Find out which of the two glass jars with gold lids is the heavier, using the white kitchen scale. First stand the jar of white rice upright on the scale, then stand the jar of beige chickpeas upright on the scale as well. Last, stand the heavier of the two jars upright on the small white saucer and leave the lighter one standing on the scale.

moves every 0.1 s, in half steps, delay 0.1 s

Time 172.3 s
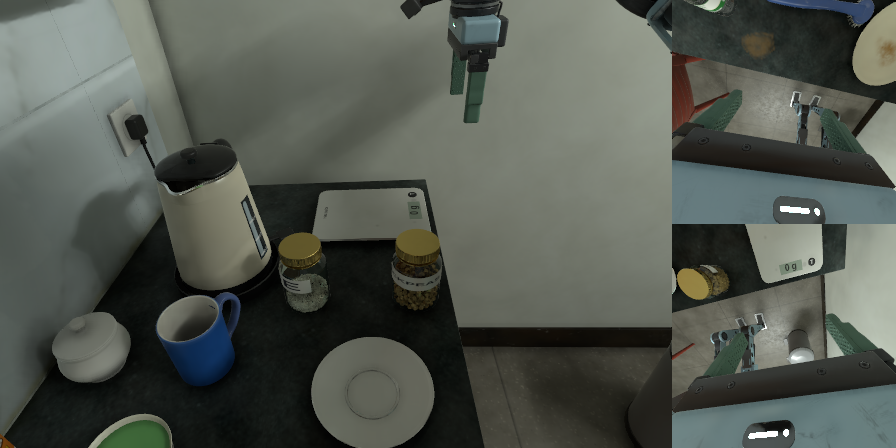C536 R542562405501600500504500600110e614524426 L521563202500600500504500600110e586507161

hold
R488504491
R471508477499500502500
R447514460500500506500
R424520444502502509500
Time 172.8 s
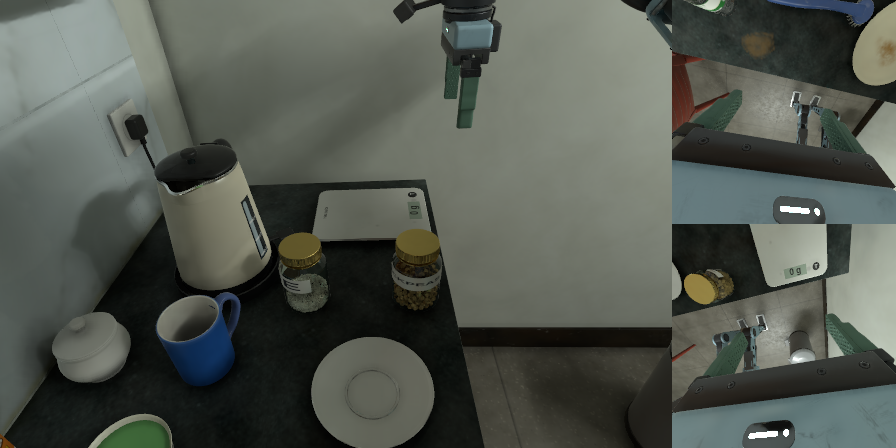C536 R537564402500600500504500600110e612522425 L522563202500600500504500600110e586507161

R412524434501502511500
R409524431501502513500
R409524431500502515500
R409526431500502516500
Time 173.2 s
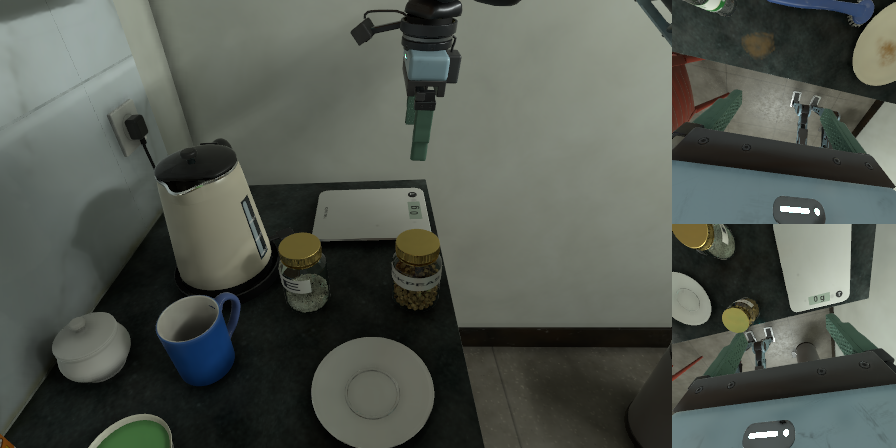C536 R519569388492600501506499600110e597511416 L521563202500600500504500600110e586507161

R406526433500502516500
R406526433500502516500
R408530435500502516500e421516462
R411536438500502515500e420540474
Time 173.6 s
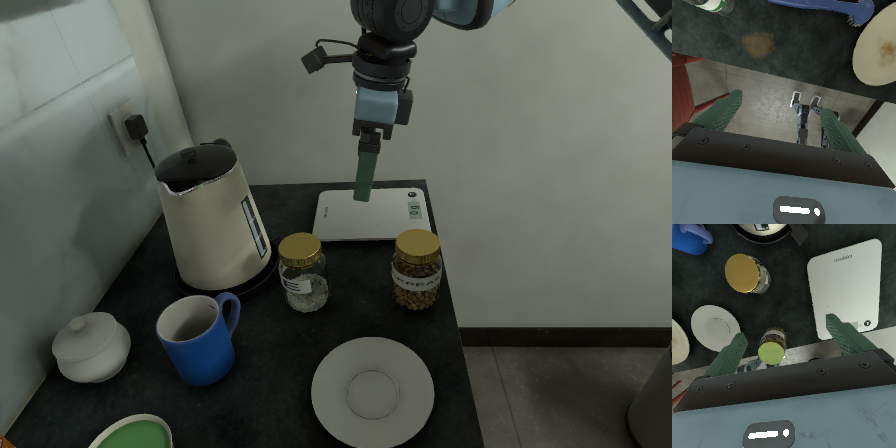C536 R499575374482598502507499600110e581506405 L521563202500600500504500600110e587507161

R421544447501502513500e427552480
R433546459499502510500e438552483
R453542475500502508500e457548492
R472534488e475540501
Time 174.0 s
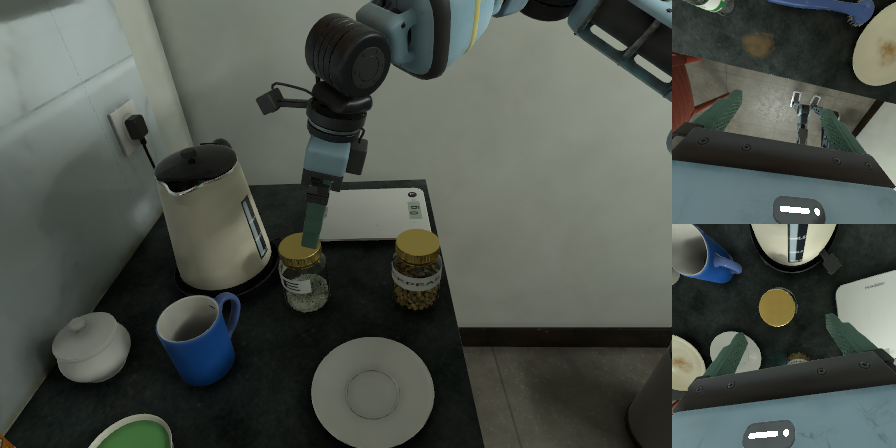C536 R483584363474597502508500600110e565516400 L521563202500600500504500600110e586507161

R488522497e486528505
R496508501
hold
hold
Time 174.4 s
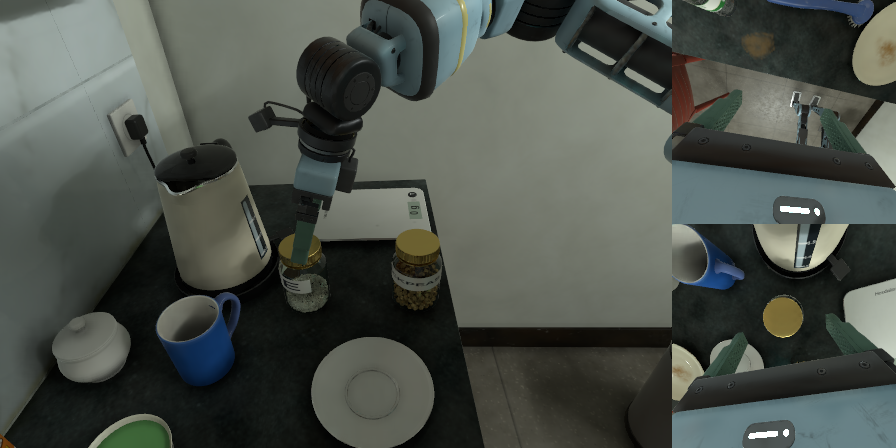C536 R481588363473596503509500600110e561522400 L521563202500600500504500600110e587507161

R498516499
R494536500
R489558501
R485570500499500502492
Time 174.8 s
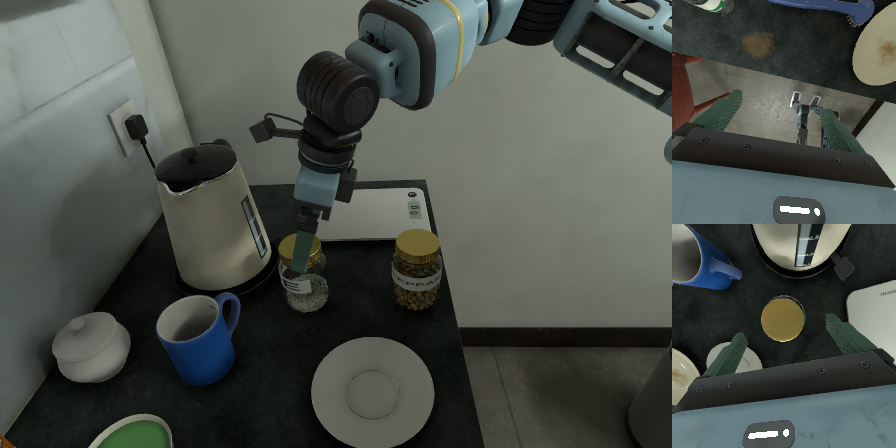C536 R480593363473596503509500600110e560523400 L521563202500600500504500600110e586507161

R484568500
R485558502499500502485e480536497
R487542501e485534500
R491526502
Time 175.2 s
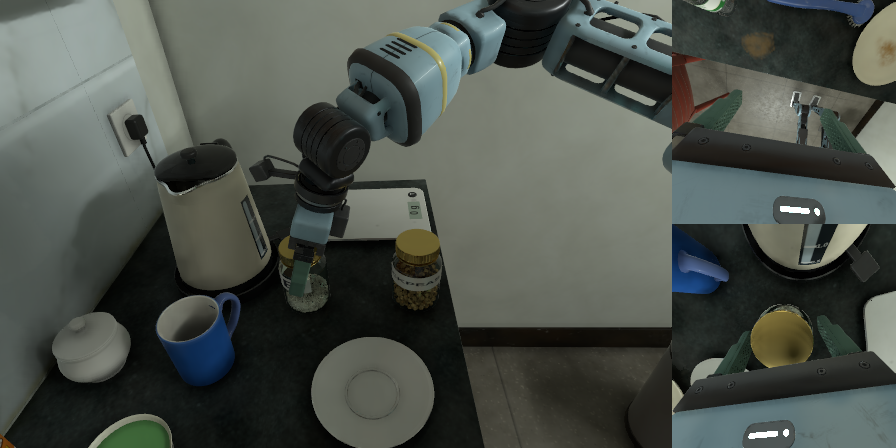C536 R477607363472596503509500600088e556530399 L521563202500600500504500600110e586507161

R496512501500500500500
hold
hold
R500500500500500500460
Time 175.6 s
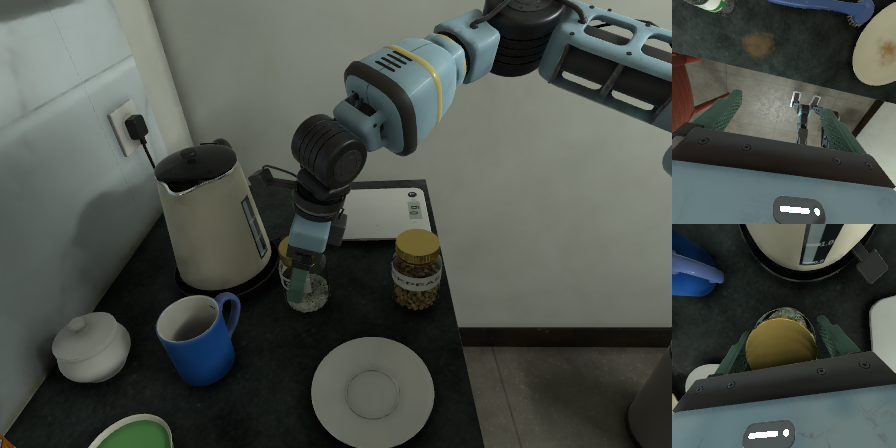C536 R476609363472596502509500600088e555533399 L521563202500600500504500600110e586507161

R500500500500500500460
R500500500500500500460
R500500500500500500460
R500500500500500500490
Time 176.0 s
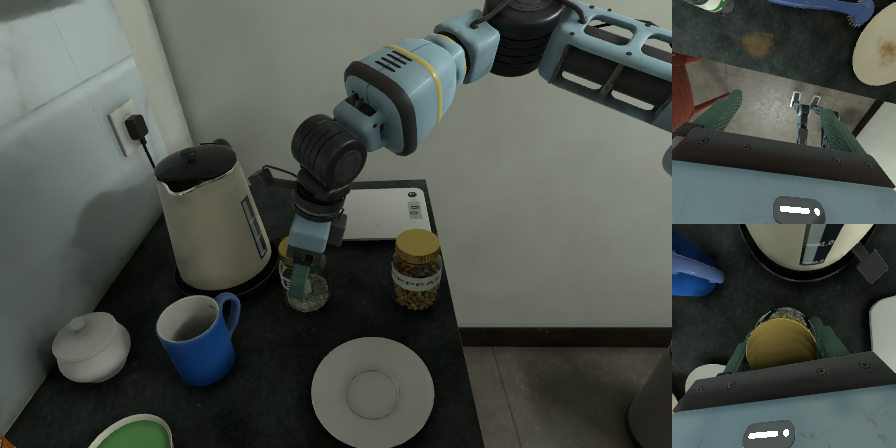C536 R476609363472596502509500600072e555533399 L521563202500600500504500600110e586507161

R500500500500500500490
R500500500500500500490
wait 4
R500476500
R501452502
R505432514500502500500
R510428532500504500500
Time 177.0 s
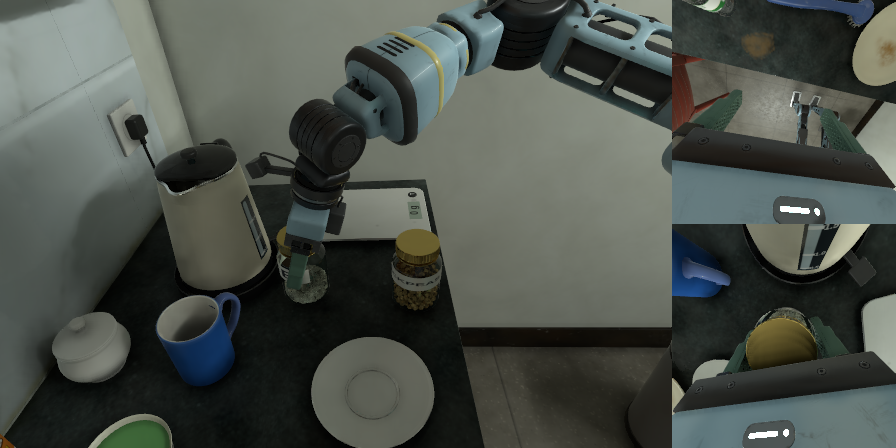C536 R476603363472596503509500600072e556531399 L521563202500600500504500600110e586507161

R515440564500508500500
R523462591498510499500
R526482609500512500500
R527492611500512500500
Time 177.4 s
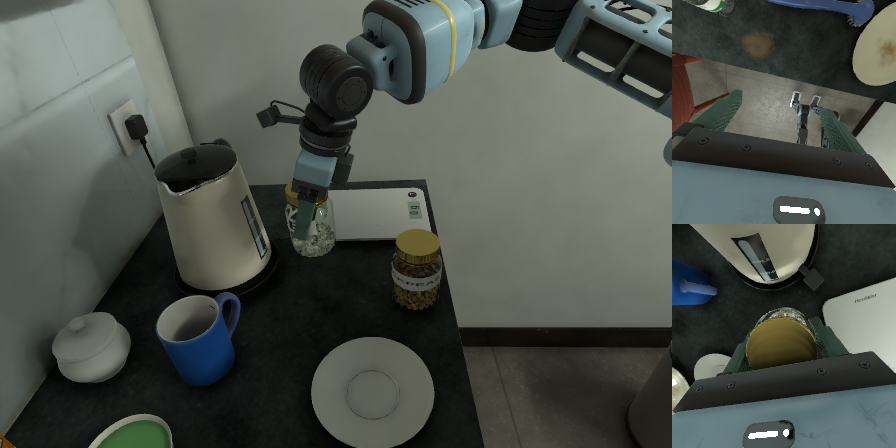C536 R480592379473596503515501599072e564527406 L521563202500600500504500600110e586507161

R528496609500512500500
R528500609500512500500
R526502609500512500500
R527508607501510498500e539526531
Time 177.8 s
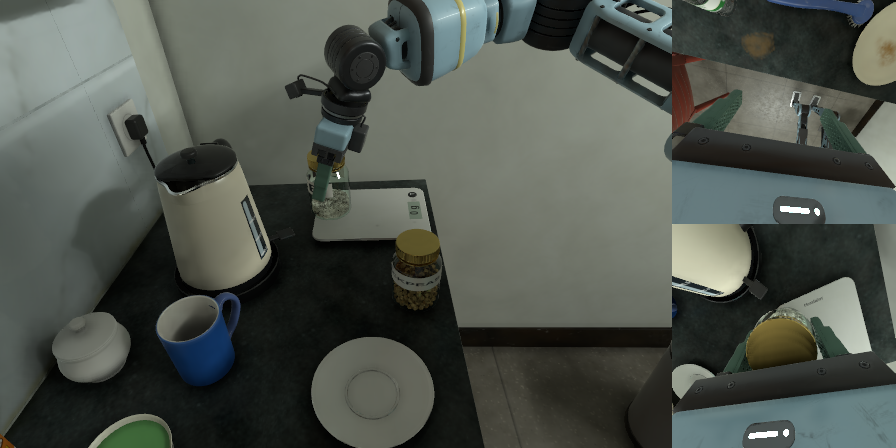C536 R486592403473596506524501597072e575530416 L521563202500600500504500600110e587507161

R523516591
R518526571502504501500
R511528544
R504526522
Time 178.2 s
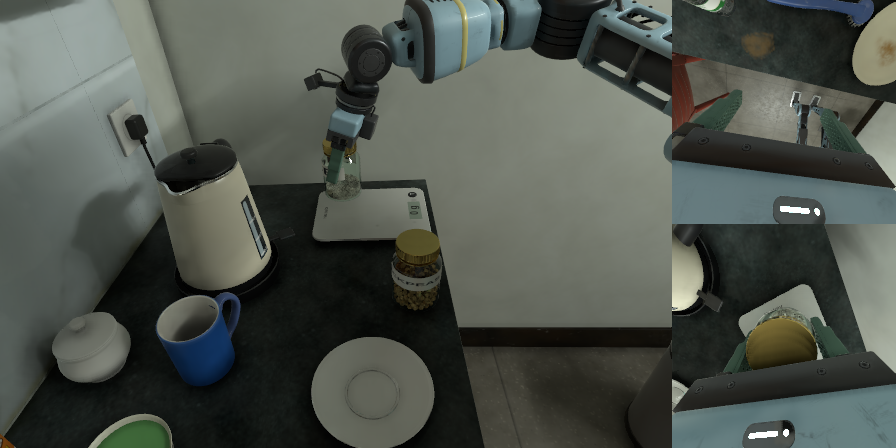C536 R491597421474596508528500596072e581535421 L521563202500600500504500600110e587507161

R502514507
hold
hold
hold
hold
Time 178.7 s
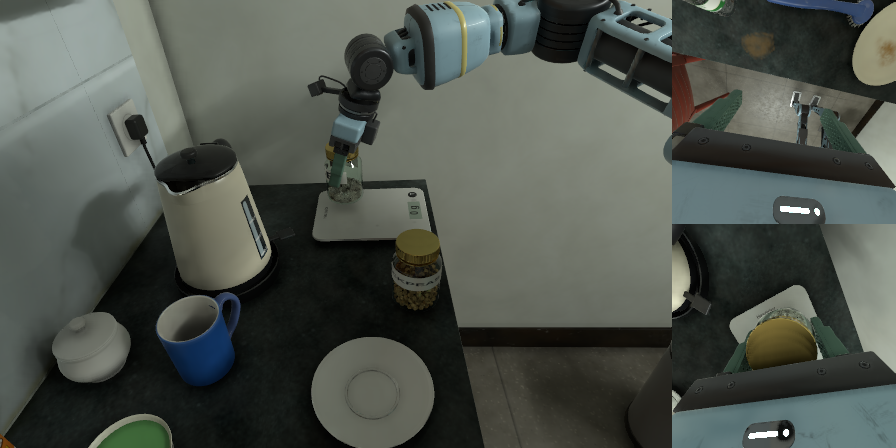C536 R491599423474596508528500596072e582537422 L521563202500600500504500600110e586507161

hold
R500508500
R500518500
R500522500
R500518500
R500514500
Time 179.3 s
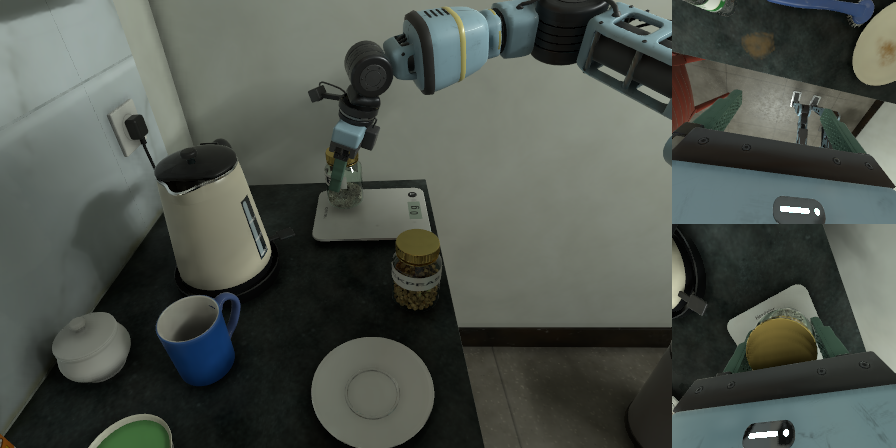C536 R491603423474596508528500596072e582537422 L521563202500600500504500600110e586507161

R501510498
hold
hold
hold
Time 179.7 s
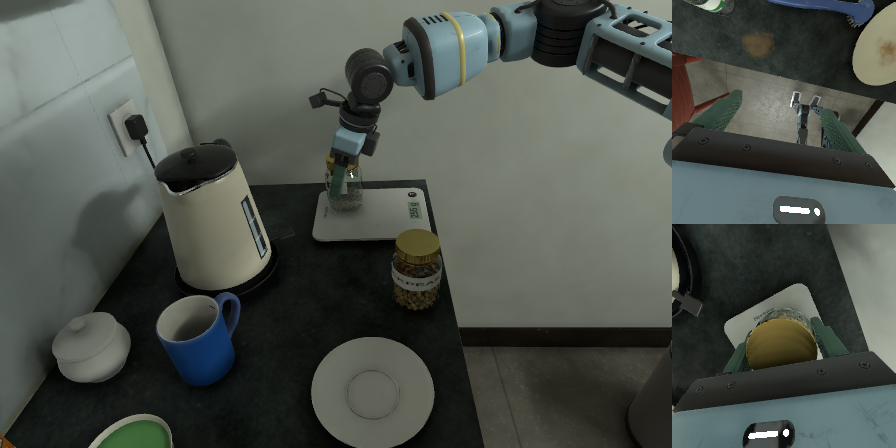C536 R491605422473596508528500596072e582538422 L522563202500600500504500600110e587507161

R500504500498500499516
hold
hold
hold
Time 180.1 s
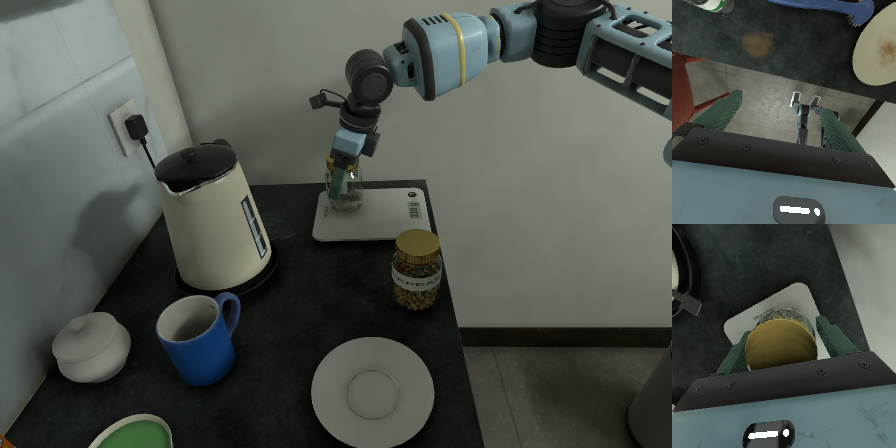C536 R491605422473596507528501596088e581538422 L521563202500600500504500600110e586507161

hold
hold
R500478500500500500522
R500450500
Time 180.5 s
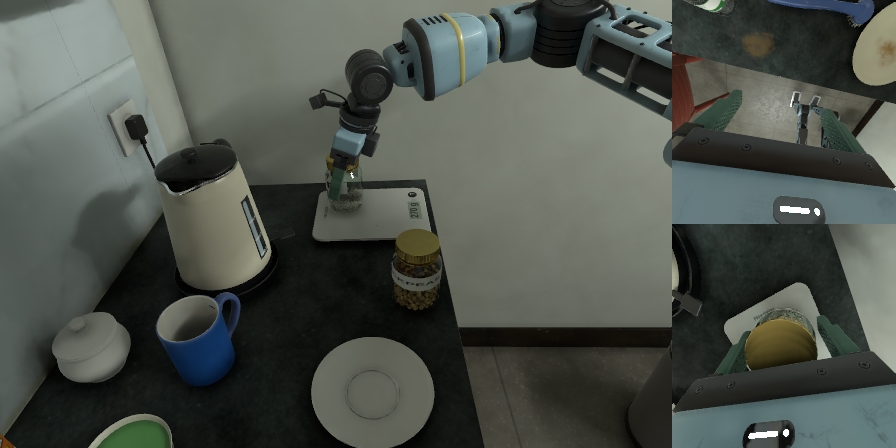C536 R491605422473596507528501596088e581538422 L521563202500600500504500600110e586507161

R504424495500498500500
R511412484501496498500
R523424461502494499500
R534448437502494501500
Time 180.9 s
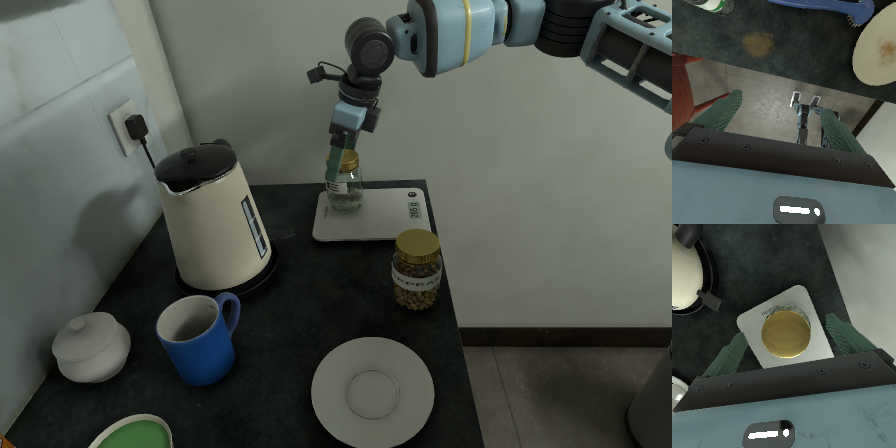C536 R492591421474596507527501596110e583534422 L521563202500600500504500600110e587507161

R545476419500494500500e530498512
R552494409500492500500e527506514
R555502405500490500500
R554502401500490500500
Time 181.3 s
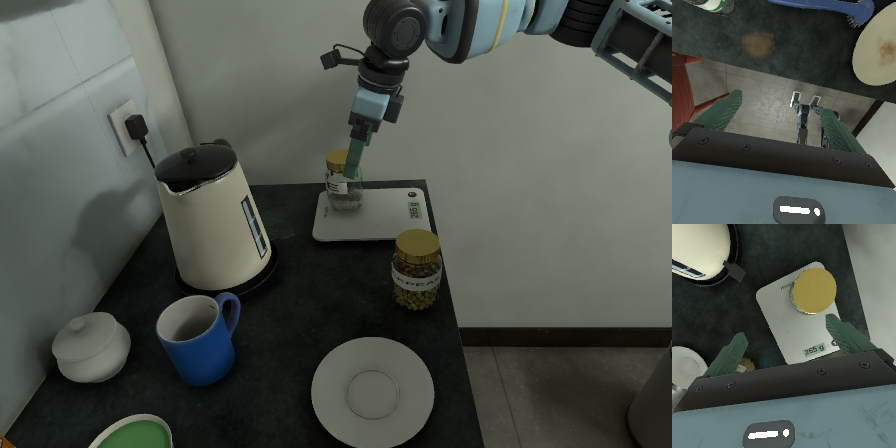C536 R501584405473596506522500598110e590532424 L521563202500600500504500600110e586507161

R554502401499492498500
R554502401499492498500
R554502403498492499500
R553504405500492500500e487482488
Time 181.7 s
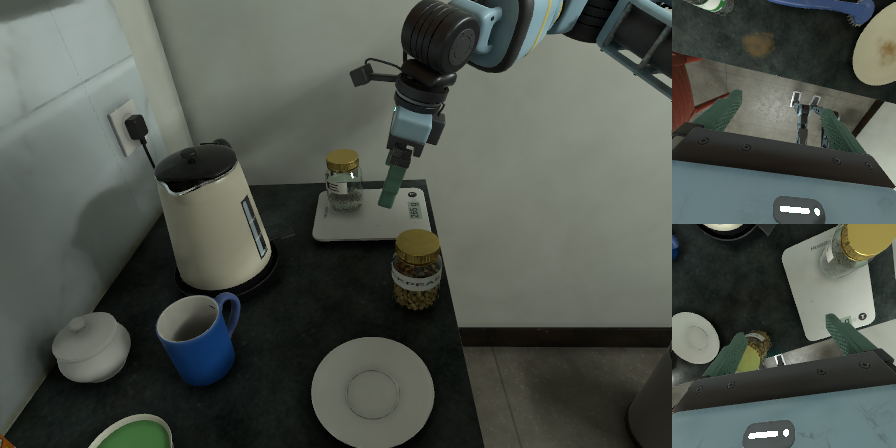C536 R513584383473596505515499599110e591530424 L521563202500600500504500600110e586507161

R546508415e481484486
R538514430
R526516451
R516516473498498499500
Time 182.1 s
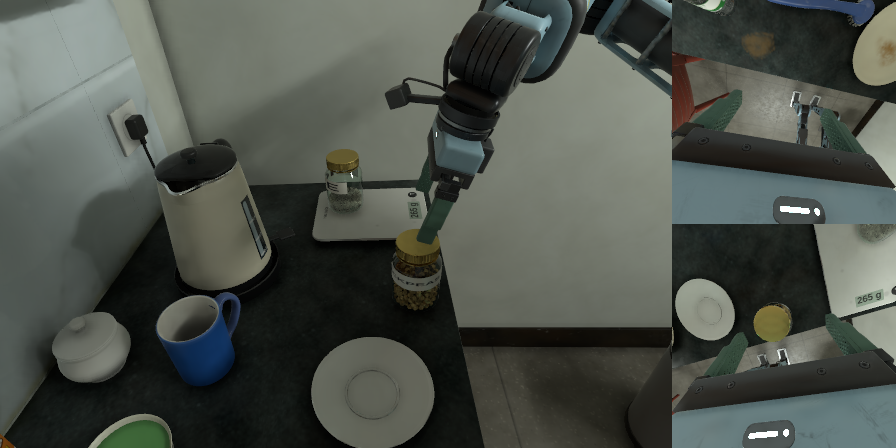C536 R523586365472596504512499599110e588526421 L521563202500600500504500600110e586507161

R507512489
hold
hold
hold
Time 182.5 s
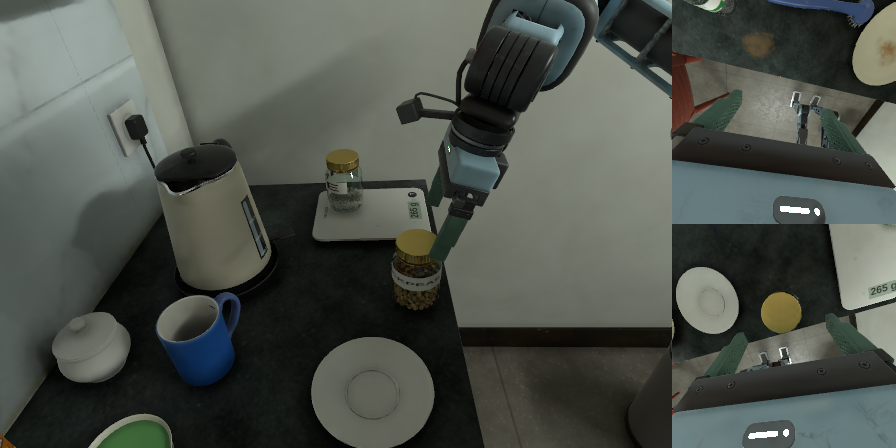C536 R525588361473596504511500599110e587526420 L521563202500600500504500600110e587507161

R494516498
R488536499
R484558500
R479570500500502500492
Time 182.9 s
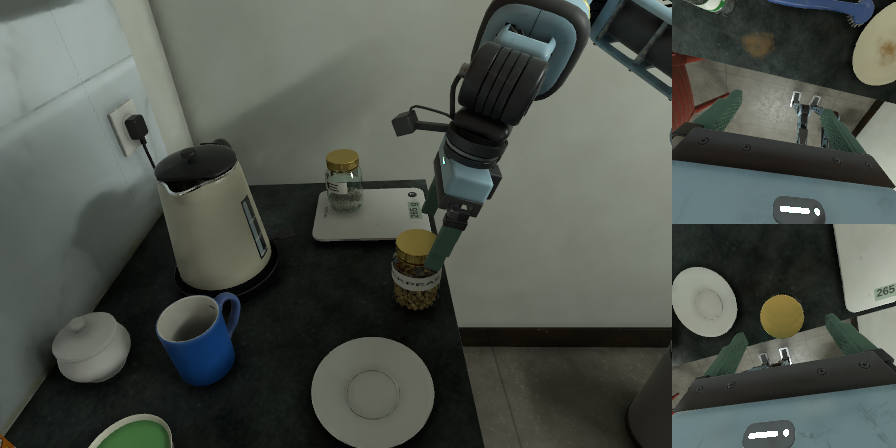C536 R523593361473596503511500599110e585526420 L521563202500600500504500600110e587507161

R481568501
R483556502498500499479
R487540501
R494528500
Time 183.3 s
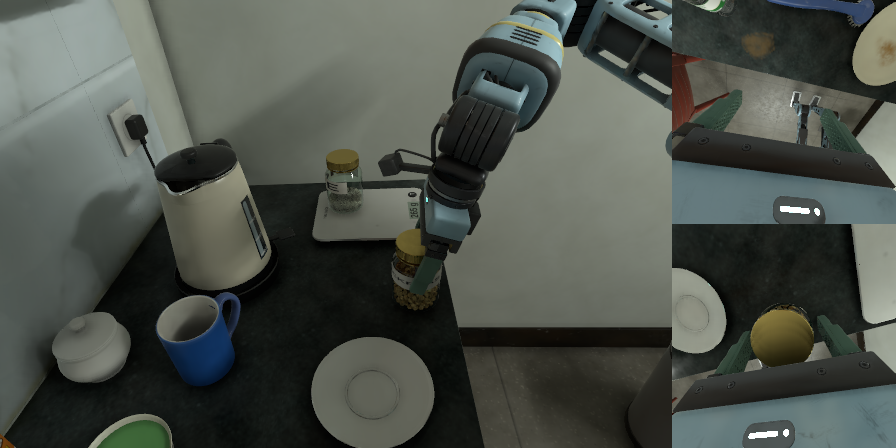C536 R520607362473596503512500599088e579530418 L521563202500600500504500600110e587507161

R496514499
Re498506501
hold
R501500502500500500460
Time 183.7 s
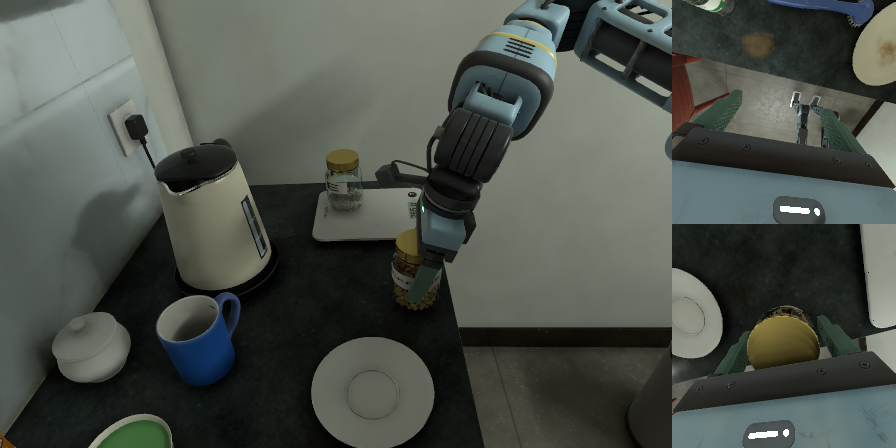C536 R519609361473596503512500599088e578531418 L521563202500600500504500600110e587507161

R500500500500500500460
R500498500500500500460
R500498500500500500460
R500498500500500500490
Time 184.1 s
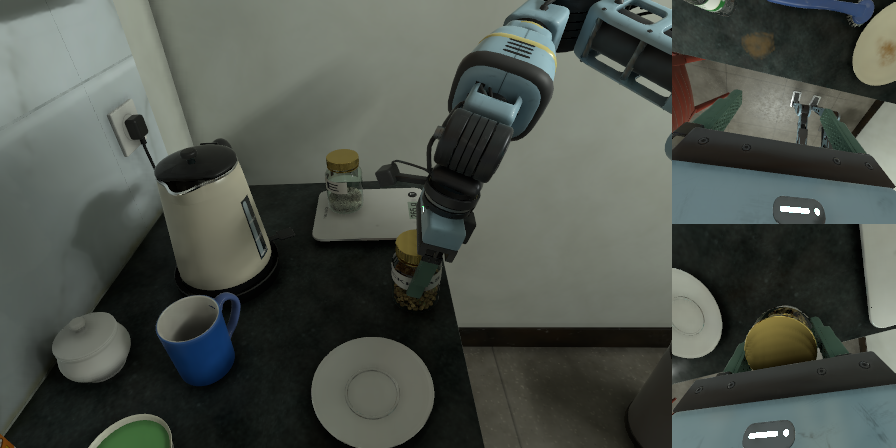C536 R519609362473596503512500599072e578531418 L521563202500600500504500600110e586507161

R500498500500500500490
R500498500500500500490
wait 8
R500474500
R499450502
R498432514500502500500
